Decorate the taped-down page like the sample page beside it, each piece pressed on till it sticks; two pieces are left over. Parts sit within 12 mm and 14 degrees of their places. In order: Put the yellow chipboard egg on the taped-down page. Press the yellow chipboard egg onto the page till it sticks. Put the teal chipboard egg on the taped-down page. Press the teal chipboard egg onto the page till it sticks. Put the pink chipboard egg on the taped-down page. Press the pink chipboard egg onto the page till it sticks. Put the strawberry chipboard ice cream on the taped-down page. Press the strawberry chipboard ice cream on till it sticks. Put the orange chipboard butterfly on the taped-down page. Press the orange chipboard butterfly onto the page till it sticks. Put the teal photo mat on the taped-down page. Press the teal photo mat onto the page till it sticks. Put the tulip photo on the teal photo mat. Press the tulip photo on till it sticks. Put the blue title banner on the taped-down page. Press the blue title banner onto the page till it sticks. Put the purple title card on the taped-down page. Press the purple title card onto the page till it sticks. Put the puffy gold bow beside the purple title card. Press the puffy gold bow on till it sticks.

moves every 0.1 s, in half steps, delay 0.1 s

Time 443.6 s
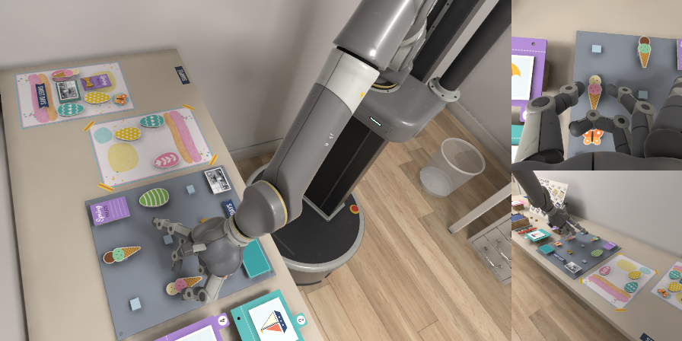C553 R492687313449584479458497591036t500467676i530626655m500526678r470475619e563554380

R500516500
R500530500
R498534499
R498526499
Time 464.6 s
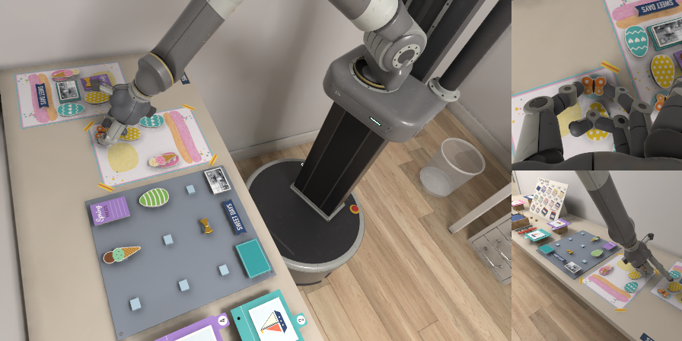C553 R428697416444583498494498600033t500465675i530626655m500521679r470475619e527562423

hold
hold
Rt500504502m500503499
Rt500503502
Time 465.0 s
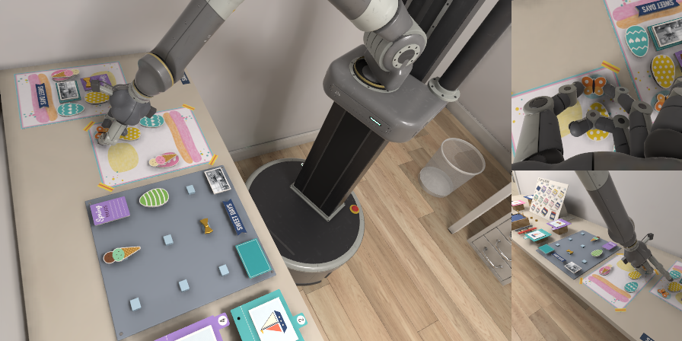C553 R428697416444583498494498600034t500465675i530626655m500522678r470475619e527562423

hold
Rt500504501m500504500
Rt500504500m500505500
Rt500504499m500505501
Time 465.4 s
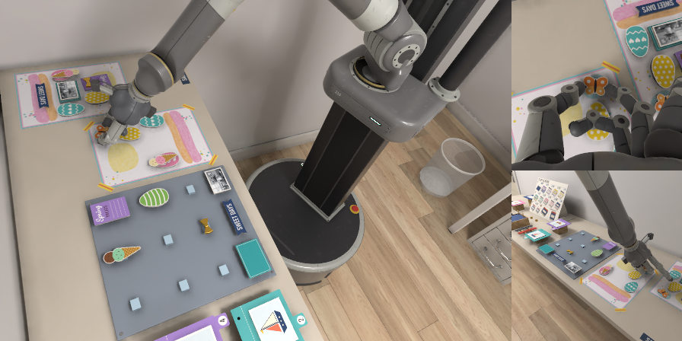C553 R428697416444583498494498600035t500468677i530626655m500527678r470475619e527562423

Rt500501498
Rt500497498
R500500500t500497498
Rt500496499
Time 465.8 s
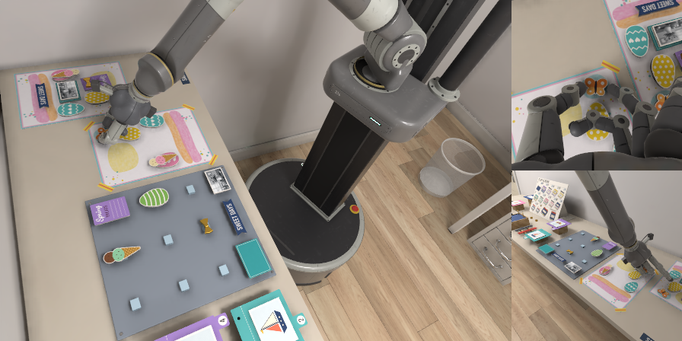C553 R428697416444583498494498600039t500468675i530626655m500530679r470475619e527562423

Rt500499500
Rt500500501
R500496500
R500482504506500500500m500501499
R497468512515500500500
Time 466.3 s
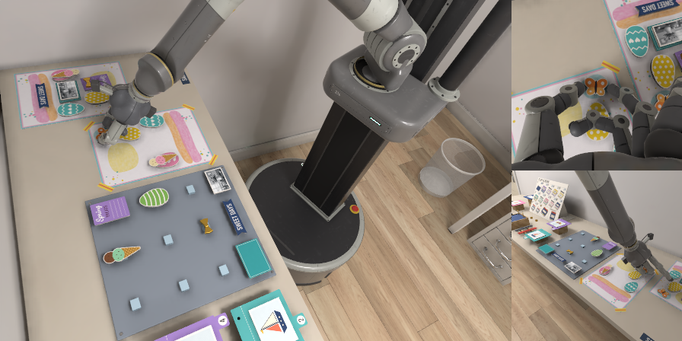C553 R428697416444583499494497600040t500467676i530626655m500530679r470475619e528561420

R494472521519500501500
R492486531521500502500
R494504532519502501500
R495514517513502501500
